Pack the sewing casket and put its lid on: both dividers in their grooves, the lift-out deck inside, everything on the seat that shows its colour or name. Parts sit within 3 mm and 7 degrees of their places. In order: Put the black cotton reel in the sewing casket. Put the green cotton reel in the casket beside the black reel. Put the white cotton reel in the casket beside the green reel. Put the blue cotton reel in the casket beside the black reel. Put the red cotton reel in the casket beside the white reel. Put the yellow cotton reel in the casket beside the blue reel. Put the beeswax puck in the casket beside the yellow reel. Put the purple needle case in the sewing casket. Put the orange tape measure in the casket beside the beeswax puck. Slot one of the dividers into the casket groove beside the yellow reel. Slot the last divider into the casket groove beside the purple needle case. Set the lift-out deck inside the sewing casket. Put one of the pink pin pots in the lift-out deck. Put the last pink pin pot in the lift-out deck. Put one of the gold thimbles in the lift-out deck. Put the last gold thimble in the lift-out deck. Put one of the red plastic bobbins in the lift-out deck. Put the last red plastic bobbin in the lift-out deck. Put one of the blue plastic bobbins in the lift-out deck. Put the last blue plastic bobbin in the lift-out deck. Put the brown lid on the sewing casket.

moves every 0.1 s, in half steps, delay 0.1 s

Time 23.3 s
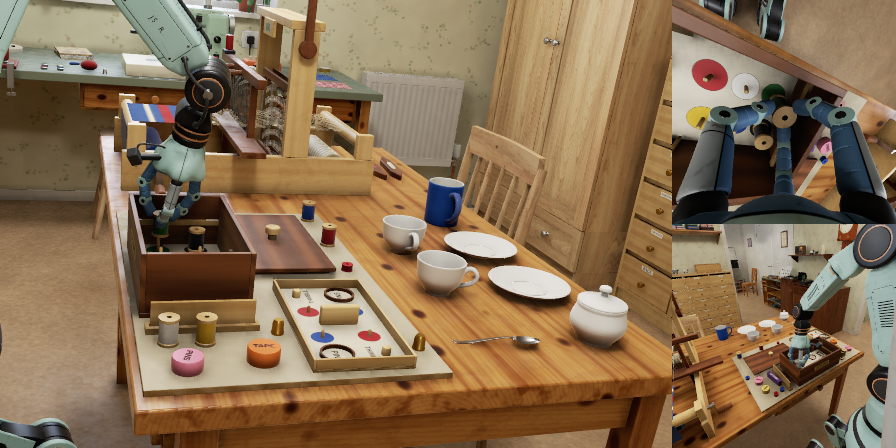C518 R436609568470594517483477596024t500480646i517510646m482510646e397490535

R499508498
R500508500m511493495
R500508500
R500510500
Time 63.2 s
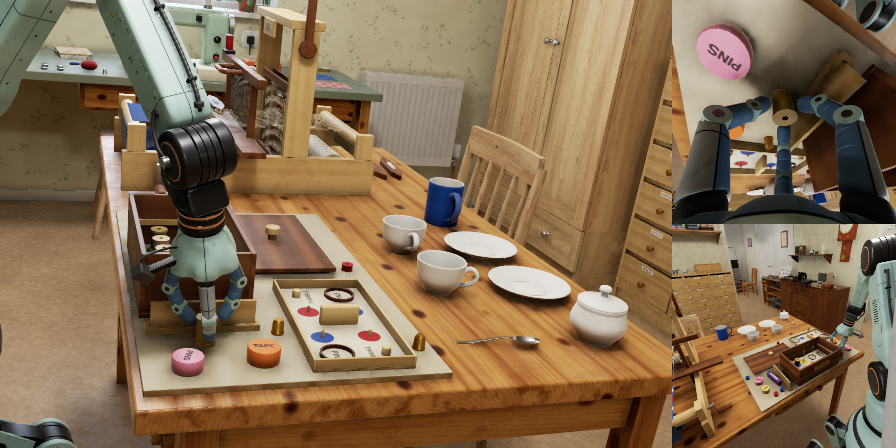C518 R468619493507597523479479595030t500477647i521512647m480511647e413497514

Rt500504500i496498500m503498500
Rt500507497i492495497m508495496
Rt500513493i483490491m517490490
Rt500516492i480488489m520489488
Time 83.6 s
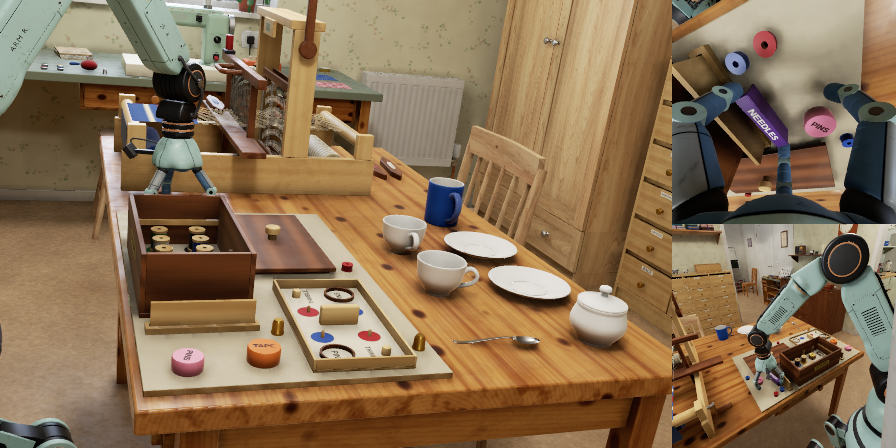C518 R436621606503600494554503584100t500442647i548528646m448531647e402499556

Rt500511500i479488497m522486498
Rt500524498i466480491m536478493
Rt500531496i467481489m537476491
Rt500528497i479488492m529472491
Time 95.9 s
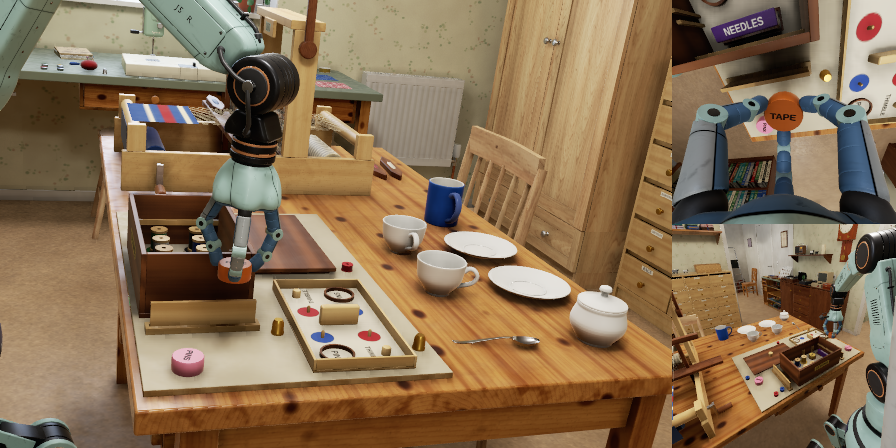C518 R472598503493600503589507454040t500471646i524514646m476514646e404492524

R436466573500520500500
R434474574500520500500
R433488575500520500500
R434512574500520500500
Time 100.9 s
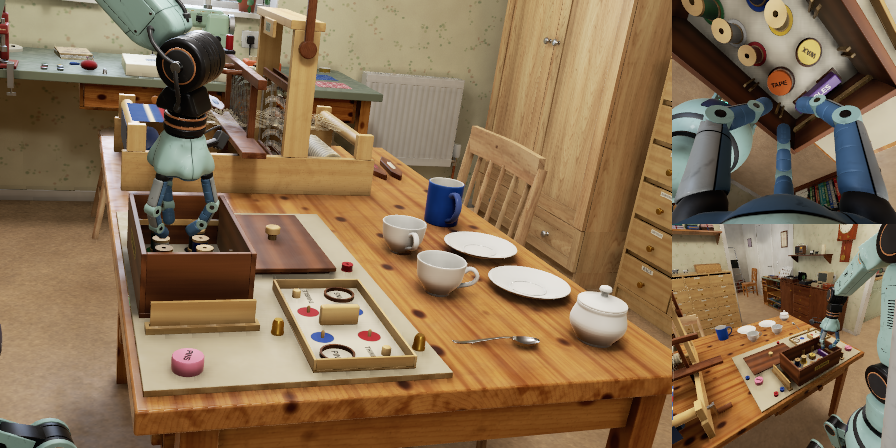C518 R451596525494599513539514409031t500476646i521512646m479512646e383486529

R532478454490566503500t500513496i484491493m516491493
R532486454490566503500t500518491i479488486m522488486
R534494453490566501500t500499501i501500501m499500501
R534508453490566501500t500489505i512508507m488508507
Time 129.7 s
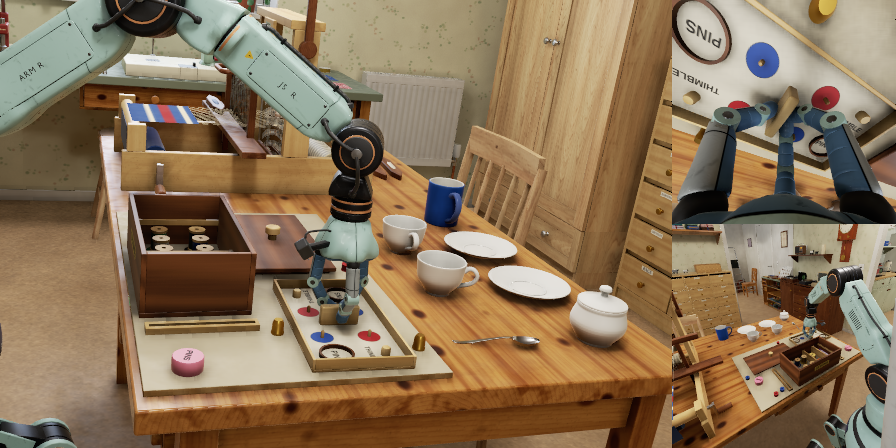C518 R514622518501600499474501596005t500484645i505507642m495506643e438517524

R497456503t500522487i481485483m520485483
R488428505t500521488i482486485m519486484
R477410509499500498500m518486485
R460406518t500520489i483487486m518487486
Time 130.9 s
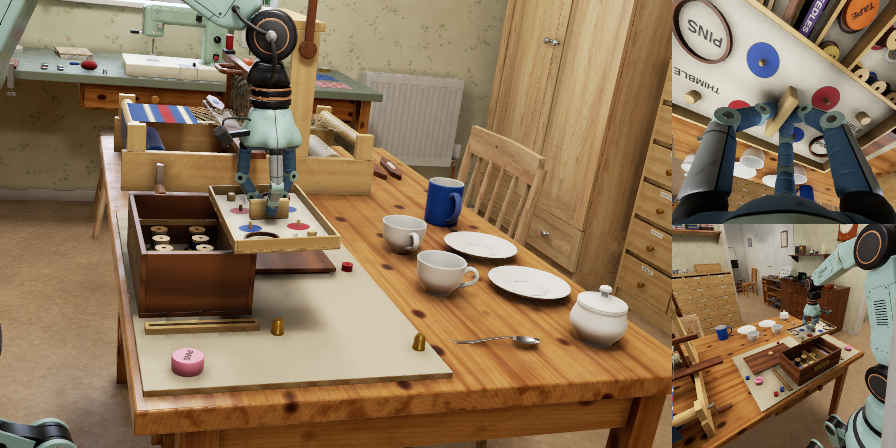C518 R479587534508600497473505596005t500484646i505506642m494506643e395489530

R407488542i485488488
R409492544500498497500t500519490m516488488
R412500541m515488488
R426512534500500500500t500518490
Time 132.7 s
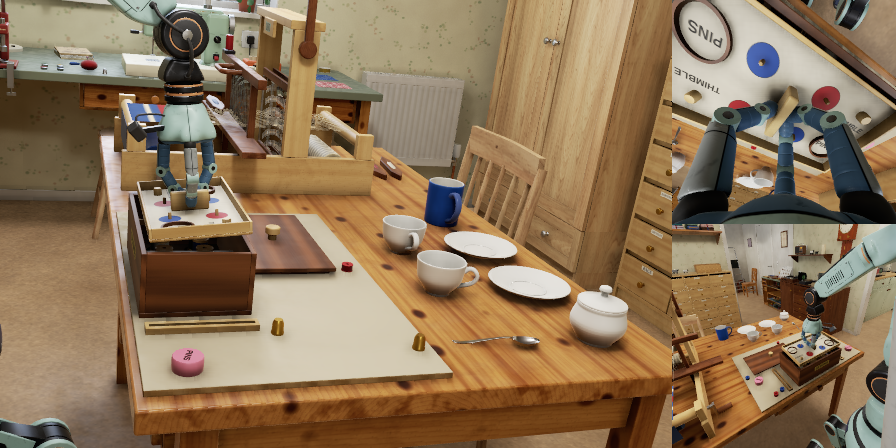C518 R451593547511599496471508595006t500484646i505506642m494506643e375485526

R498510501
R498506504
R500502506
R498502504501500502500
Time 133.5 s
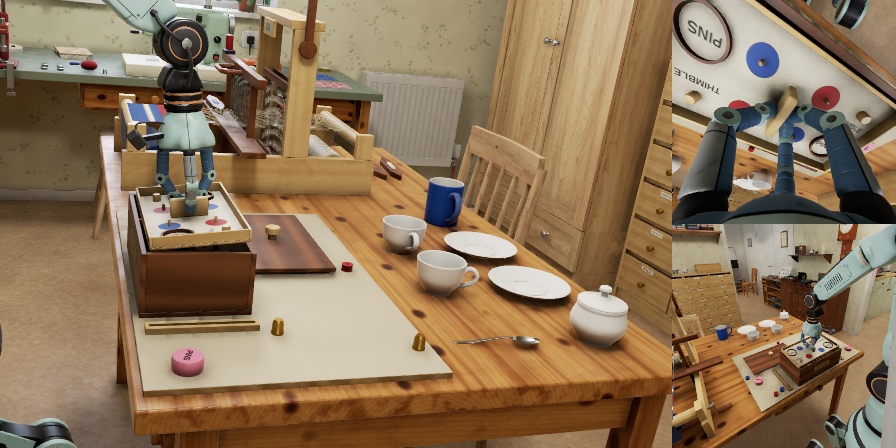C518 R451597548511599498471505596006t500484646i505506642m494506643e376485527

R495502497
R492502496500498503500
R496504498498500507500
R503508500496500511500
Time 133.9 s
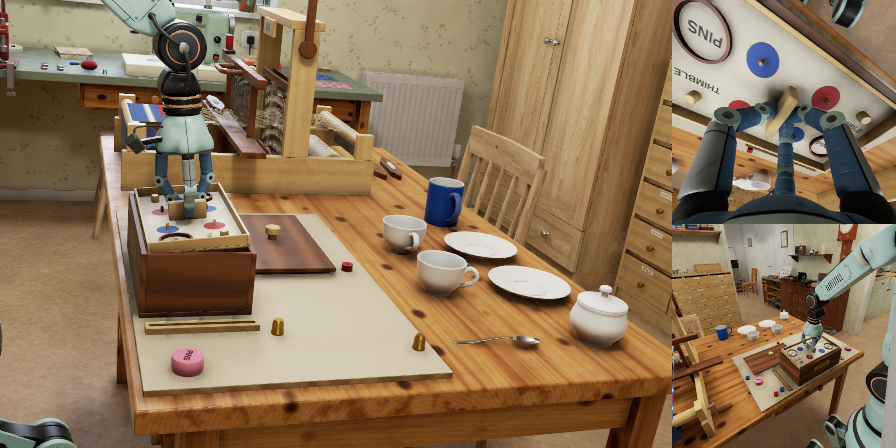C518 R450597548509600499470503595006t500484646i505506642m494506643e377485527

R504512502496500511500
R503510500496500508500
R503510500
R503510500
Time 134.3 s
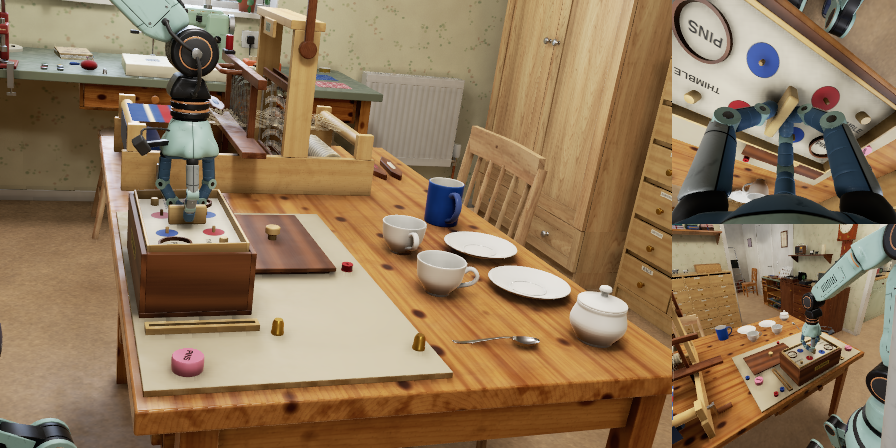C518 R451600548502600497470504595006t500484646i505506642m494506643e382486529

R500510500
R500510500
R500512500
R500510500
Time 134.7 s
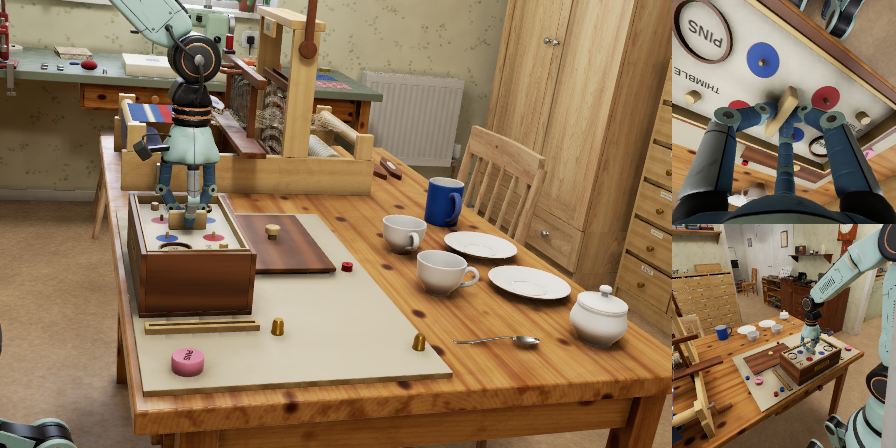C518 R451602548502600497470504595006t500484646i505506642m494506643e384486529

R500510500
R500510500
R500510500
R500510500
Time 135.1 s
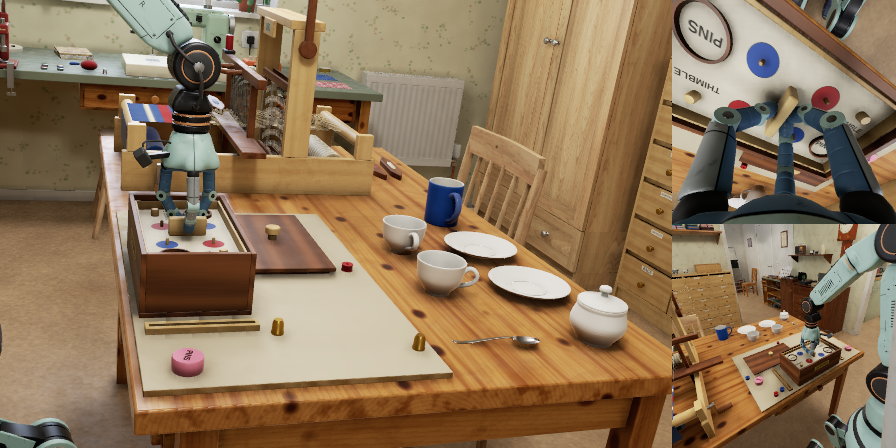C518 R451605548502600497470504595006t500484646i505506642m494506643e386487530

R500512500
R500512500
R500510500
R500506500
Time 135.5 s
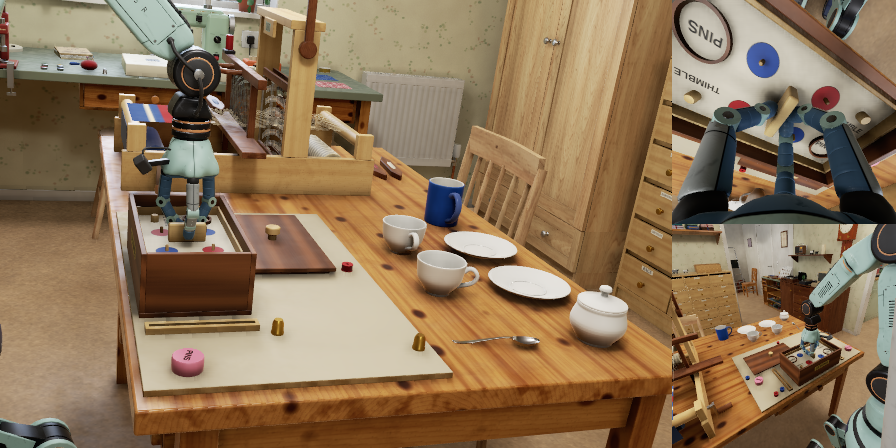C518 R451607548502600497470504595006t500484646i505506642m494506643e387487531

hold
R500500500
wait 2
R500500500t500509496i493494495m508494495
Rt500499500i499500500m501500500
Rt500498500i502501500m498501500
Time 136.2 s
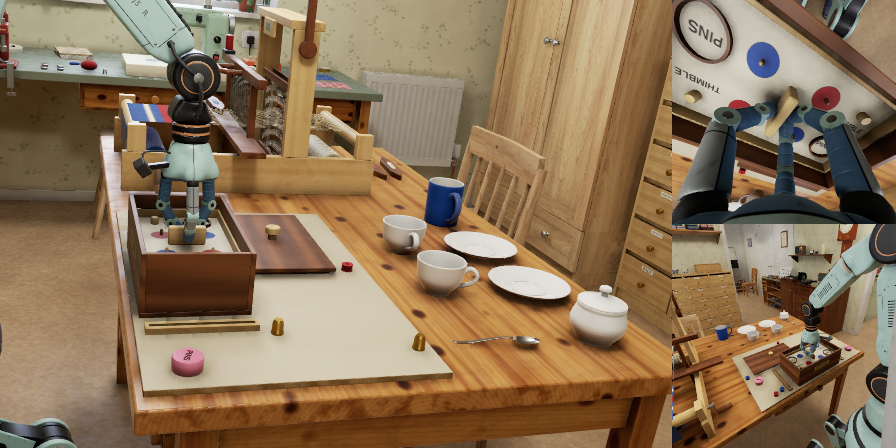C518 R451608548502600497470504595006t500483646i505507643m494506643e388487531

Rt500496500i503502500m497502500
R500500500501500502500t500494500i508504501m492504501
Rt500494500i510504502m490504502
Rt500498501i510503503m491503503
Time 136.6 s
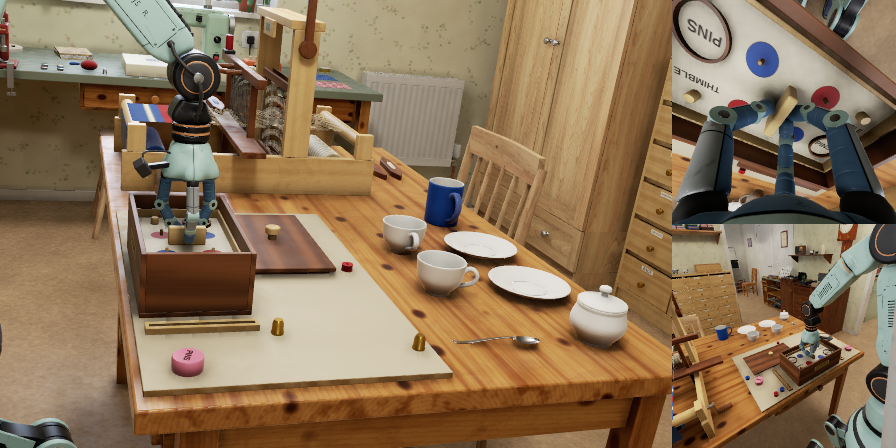C518 R451608548501600497470503595018t500478646i511509643m489509644e388487531

Ri507502502m493502502
Rt500501500
Ri503500501
Ri502500501
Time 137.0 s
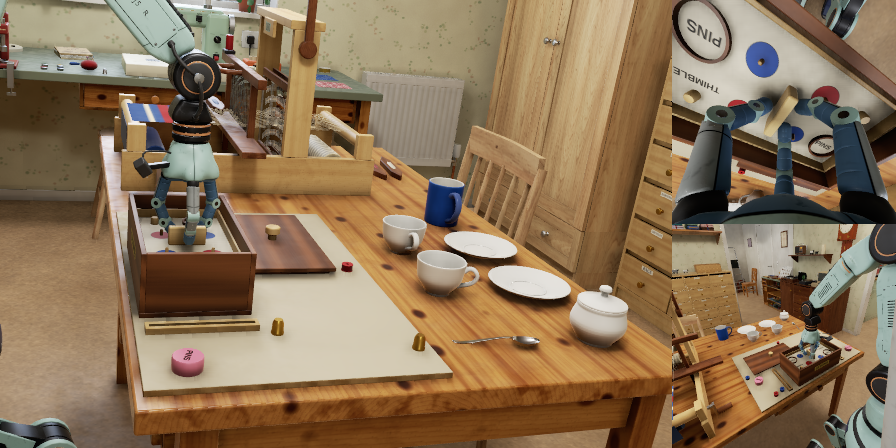C518 R451608548501600497470503595030t500477646i520512646m480512646e388487531

hold
Rm499500500
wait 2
R499494498t500490500i509505500m491505500
R499486498
R500474500
R500464506t500497500
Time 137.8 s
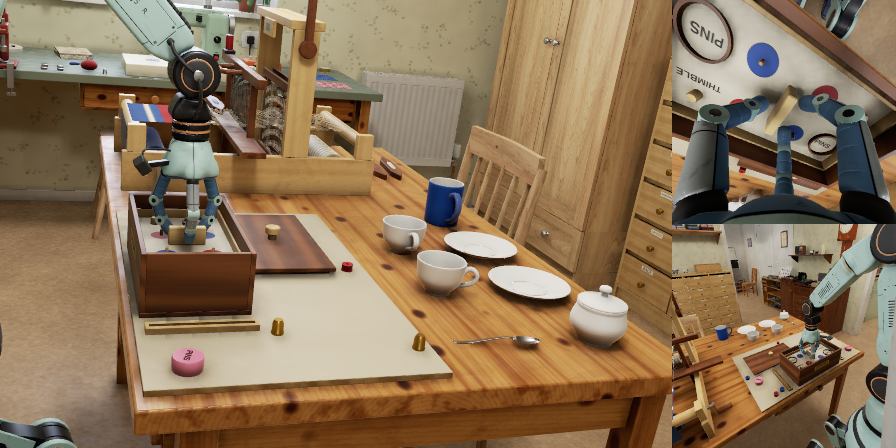C518 R451606548502600497470503595047t500468646i527516647m473516646e386487530

R496462527
R493466553
R491476579503498500500
R488486594506496500500
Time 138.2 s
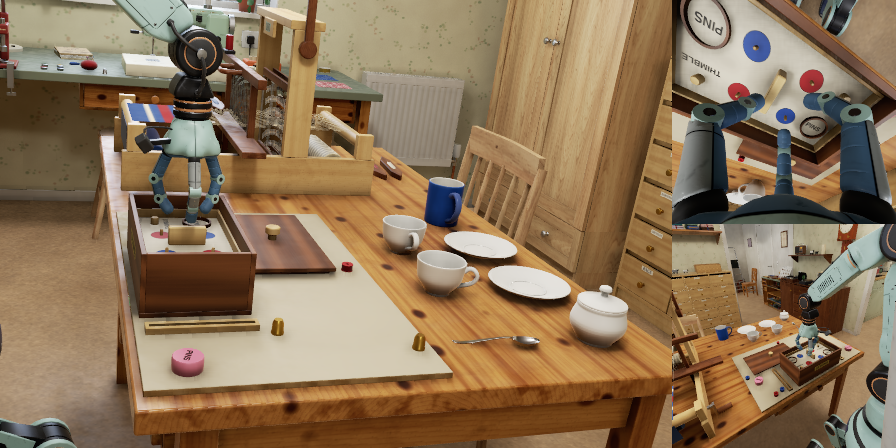C518 R450598555502600497470503595051t500467646i529517647m471517646e383486529

R486492601508496501500
R488492600508496501500
R488494600508496501500
R486496601508496501500
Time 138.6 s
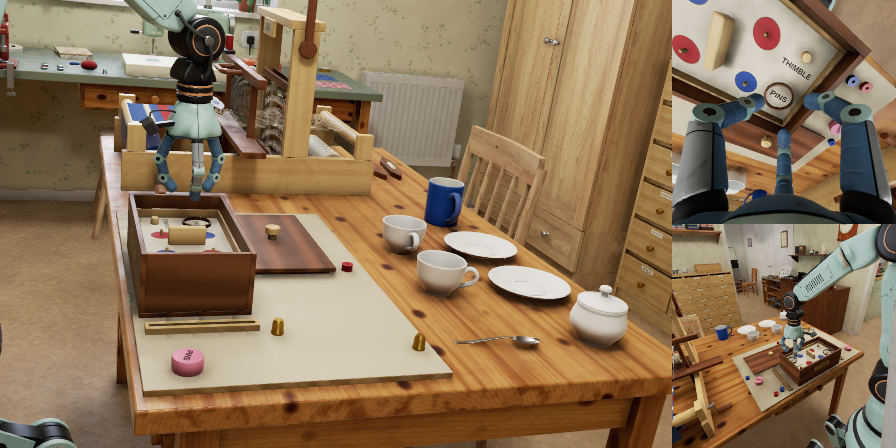C518 R447596577502600502467499594051t500467646i529517647m471517646e388488532

R488502600508496501500
R488506600508496501500
R488518597508496501500
R488530594507496499500
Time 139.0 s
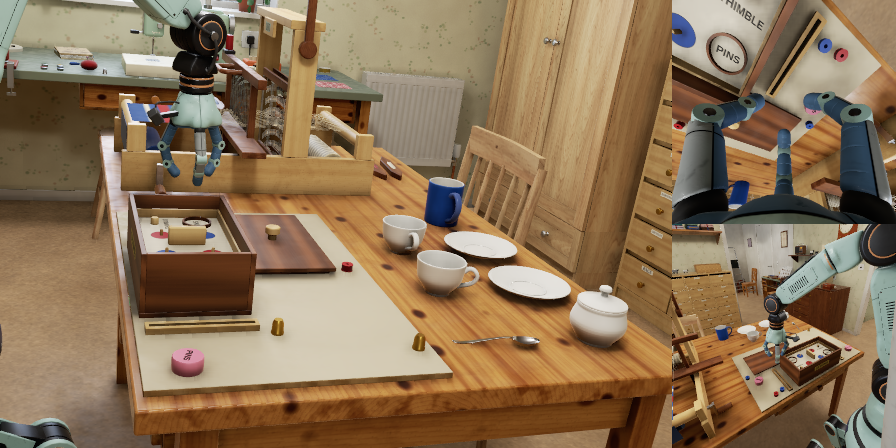C518 R445596599502600507465494593051t500467646i529517647m471517646e394491540

R489548583507498499500
R492564570507498499500
R495568546
R497562524
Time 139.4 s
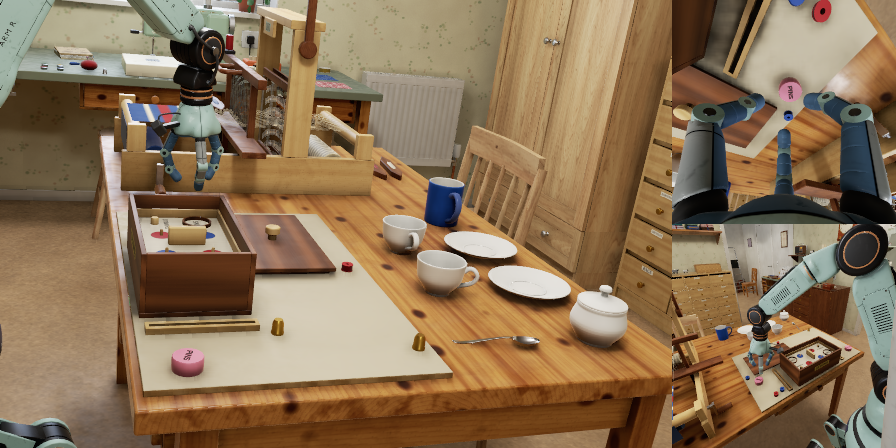C518 R443608616502599510463491592051t500467646i529517647m471517646e401497552

R498548510
R500532503
R500516500
R500508500
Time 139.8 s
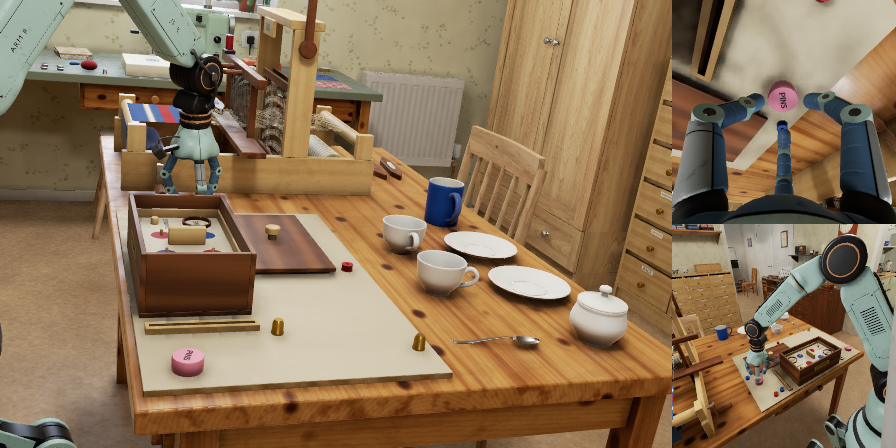C518 R443617618502599511463490592051t500467646i529517647m471517646e403499555

hold
hold
hold
R499506498
R499514498
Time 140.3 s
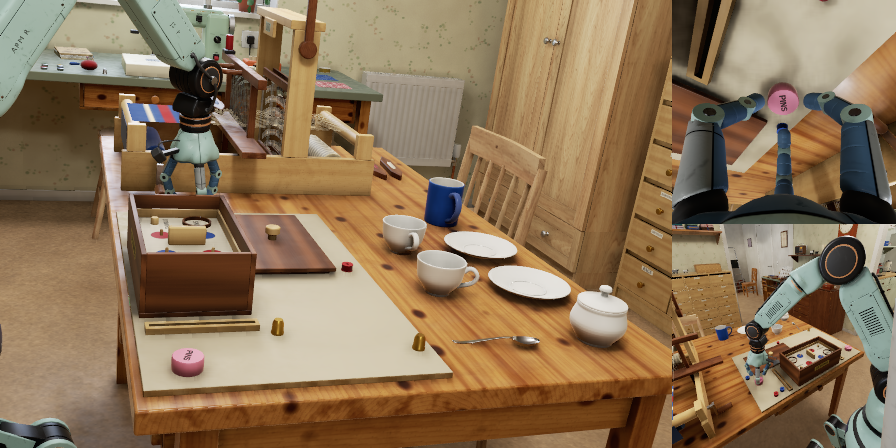C518 R443617618502599511463490592051t500467646i529517647m471517646e404499556

R499520498
R500522500
R500520500
R500514500t500505500i495497500m504498500
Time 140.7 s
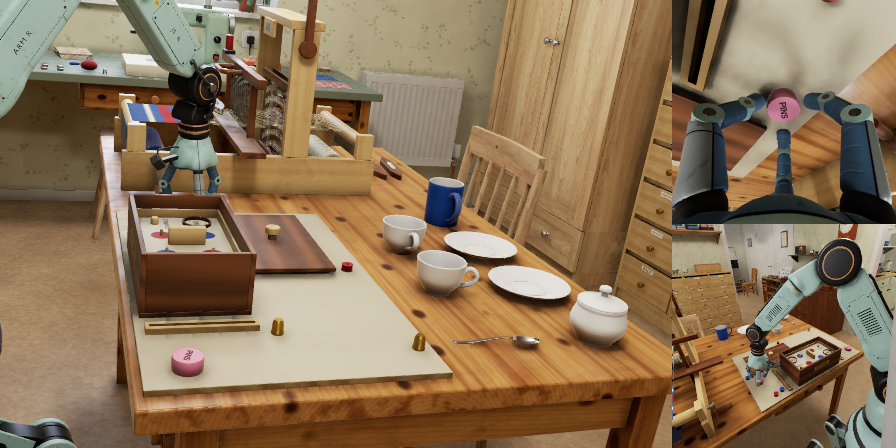C518 R442621618502599511463490592051t500467646i529517647m471517646e405501557

R500508500
R500504500m504498500
Rt500504500i496498500m504498500
Rt500505499i493496498m506496499
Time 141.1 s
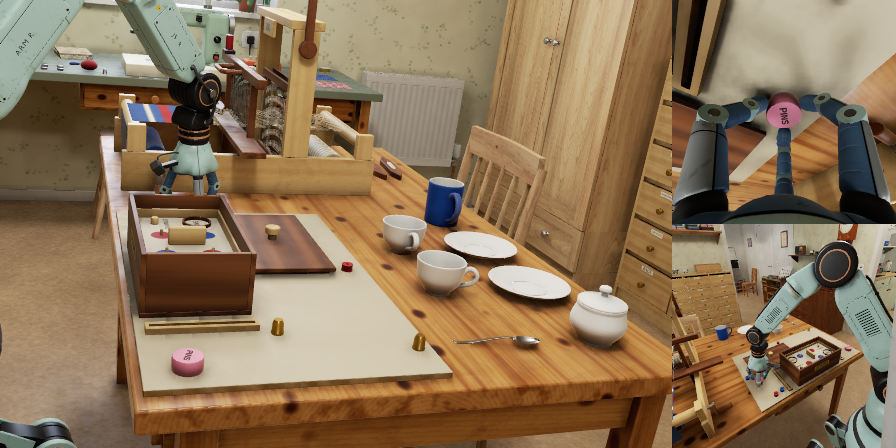C518 R442623618502599511463490592042t500471646i525514647m475515646e406502558

Rt500515494i481489491m518489492
Rt500520491i475485486m524486487
Rt500513495i483490492m516491493
Rt500510496i486491493m513493494
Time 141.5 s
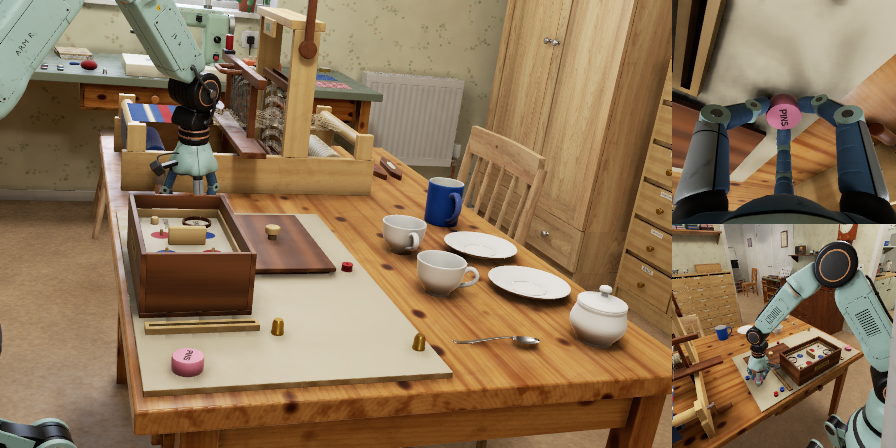C518 R442623618502599511463490592036t500474646i522513646m478513646e406502558

R500496500t500509497i488492495m511494496
R500480497i488493495m510495496
R501458492t500509497i489493495
R505436475
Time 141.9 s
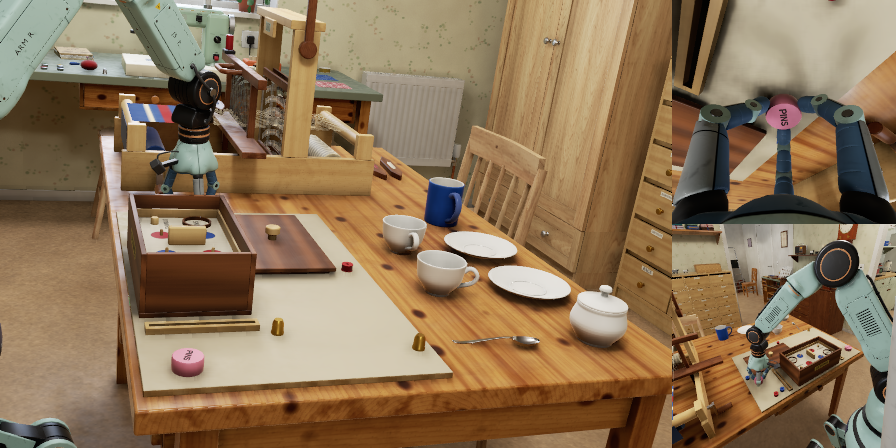C518 R442620617502599511463490592036t500473646i523513646m477513646e404500556

R508424457498498501500t500508497m510495496
R512426440498496501500m509495496
R516434429497494500500t500510497i488493495m511494496
R519444421497494500500t500511496i486492494m513494495
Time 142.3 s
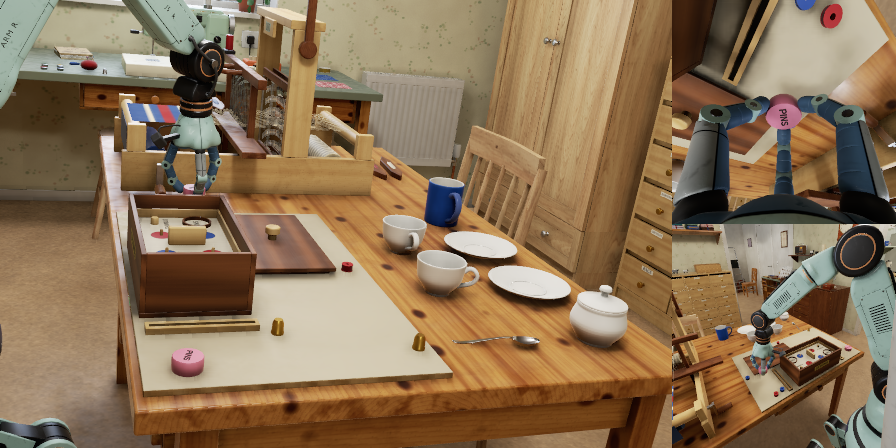C518 R444605607502599511461490592037t500473646i523513646m477513646e397492543

R518452416496494501500t500513495i484491493m515493494
R518460414496496501500t500512495i485491493m514493494
R520470409496496501500
R520492409497496500500t500511496
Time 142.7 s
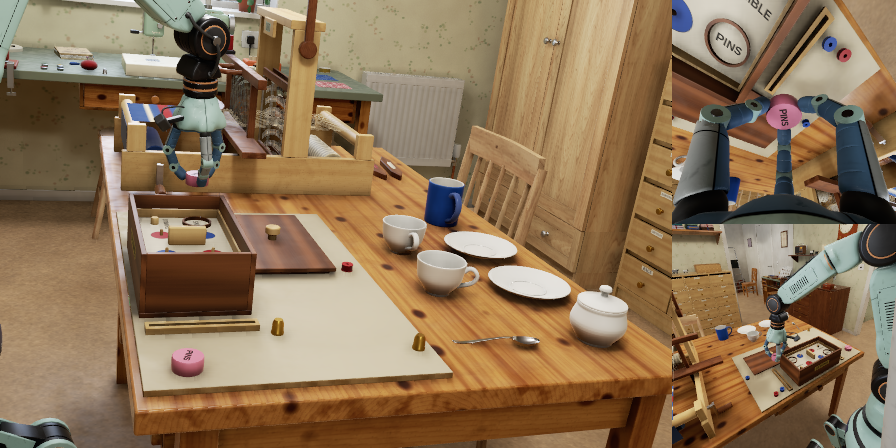C518 R448595589501600509457492590036t500474646i523513646m477513646e390488534

R518514414497496500500
R513534439
R508548467497498500500
R504544486t500509497i488492495m511494496
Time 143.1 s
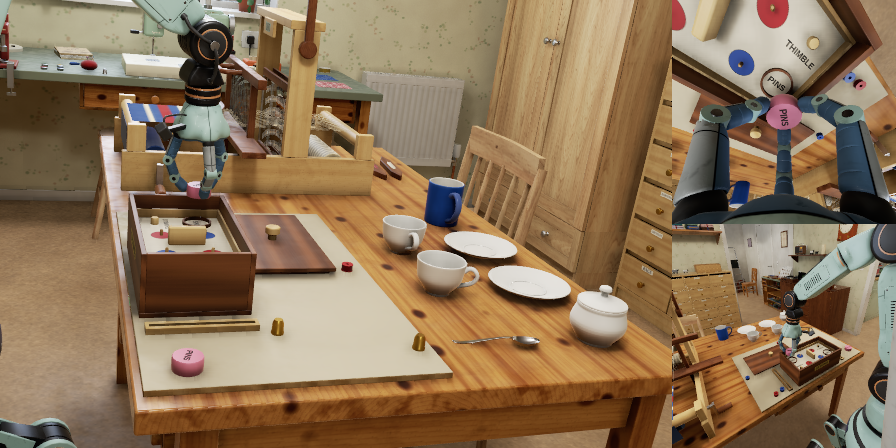C518 R451599573500600509455492589036t500474646i523513646m477513646e389488532

R500530494t500507498i491493496m508496497
R499516498
R500508500
Rt500508497i490494496
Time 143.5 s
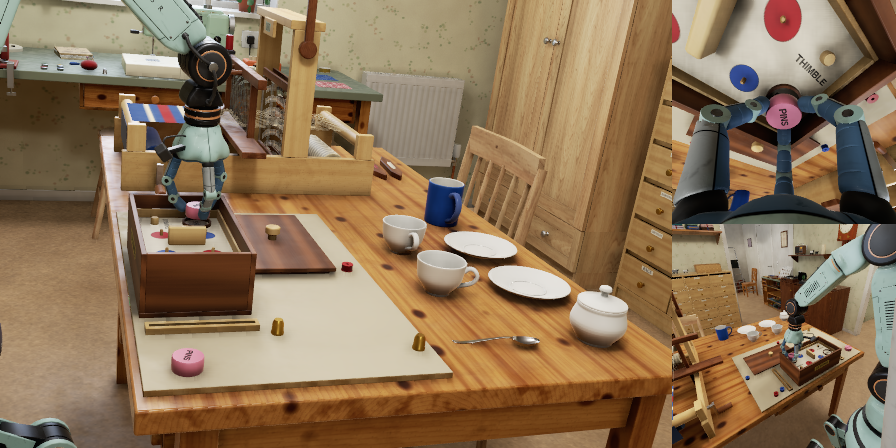C518 R451605572500600508455493589037t500473646i523513646m477513646e392489534

Ri491495496
R500500500t500507497
Rm507496497
Rt500507497i490494496m508496497
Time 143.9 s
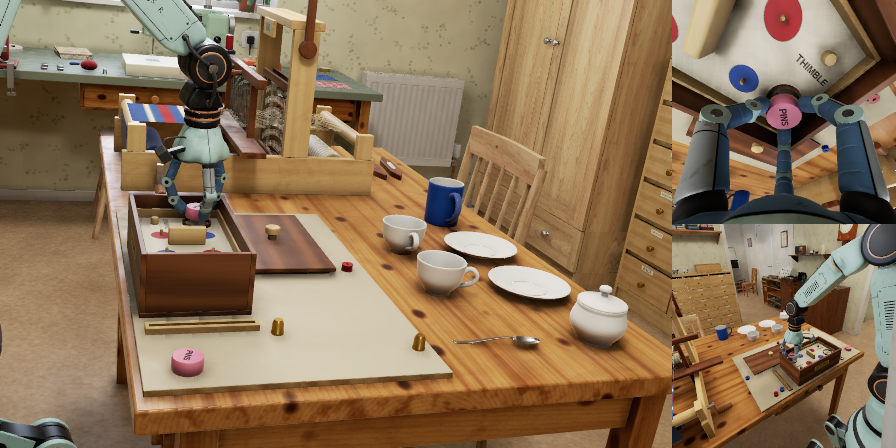C518 R452605572501600508455493589037t500473646i523513646m477513646e392489534

Rt500509497i488493495m510494496
Rt500513495i483490492m515492493
R499502498502500499500t500515494i481489491m517490492
R497506500
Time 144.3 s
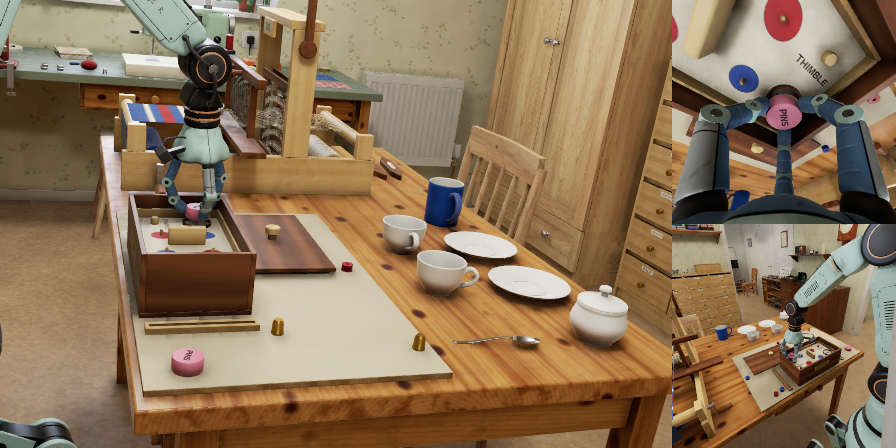C518 R452605572501600508455493589036t500474646i523513646m478513645e392489534

R497508500502500499500i482489491m517491492
R500510500i483489492
R500510500t500514495m516492493
R500510500
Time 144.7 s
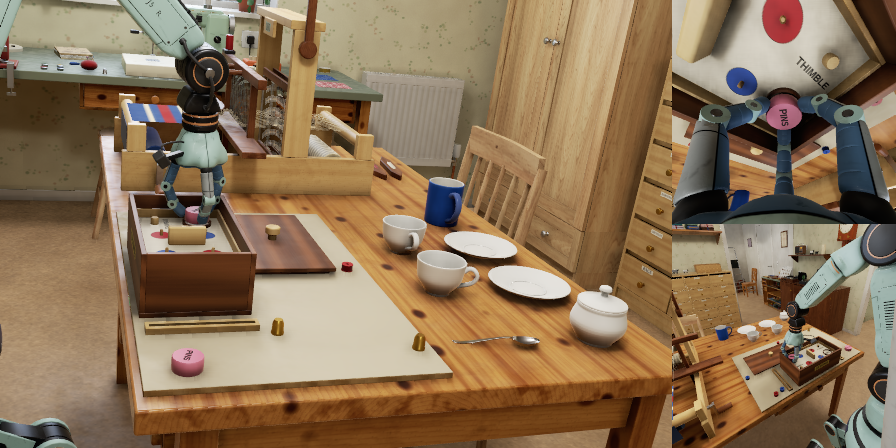C518 R451607572501600509455493589036t500474646i523513646m478513645e392489534

hold
Rt500508497i489493495m510495496
Rt500507497i490494496m508495497
hold
Rt500506498i492495497m507496498
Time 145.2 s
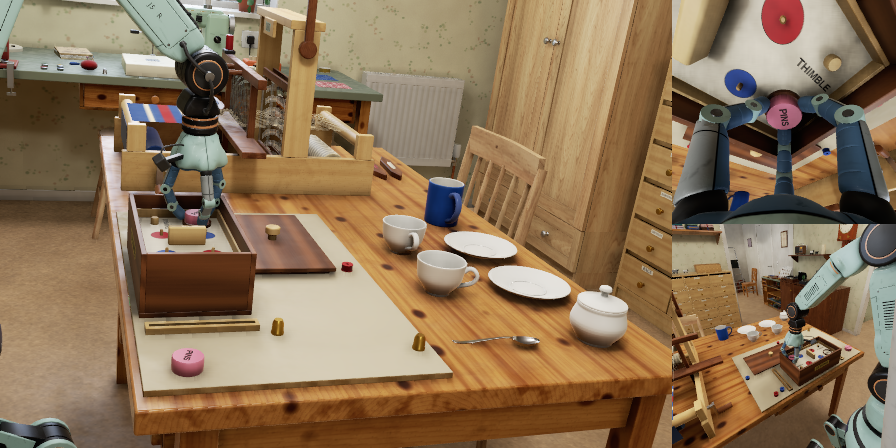C518 R451608572501600509455493589037t500473646i523513646m477513646e393489534

R500500500503502497500t500502499i497498499m503499499
R500500500506502495500t500499500i501501500m500501500
R499500498510502494500t500497500i503502500m498502500
R500500497512502492500t500495500i504502500m496502500
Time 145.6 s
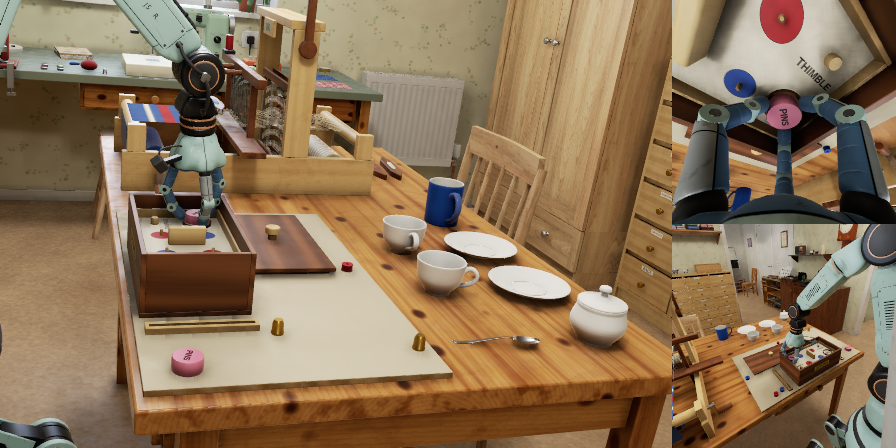C518 R451608572505599513456490589040t500472646i525514646m476515646e391488533

R500500497509502495500t500496500
hold
Rt500499500i502501500m498501500
Rt500499500
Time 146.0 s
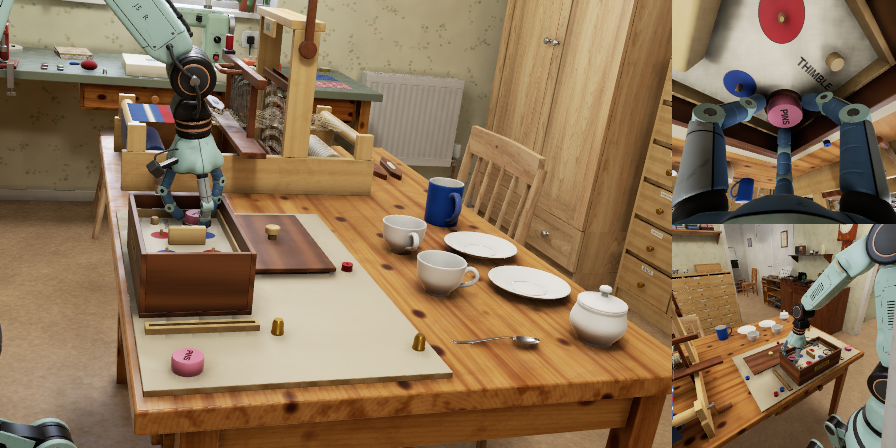C518 R451608572507598517456488589049t500468646i529516646m472516646e389488532

Ri501501500m498501500
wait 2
R500494500t500499501m499500501
R500486500
R500474497
R499464490
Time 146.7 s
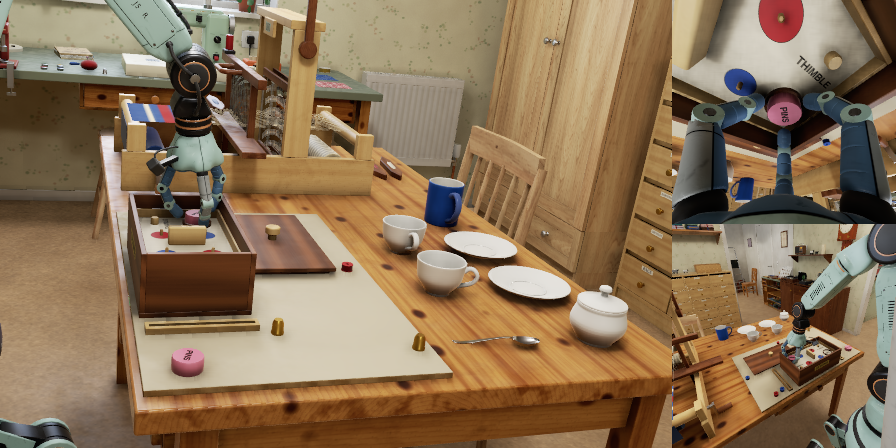C518 R451606572507598517456488589051t500466647i529516646m471517647e387487531

R504460465498504501500
R511466438498510504500
R514476417498518507500
R515486403496524508500
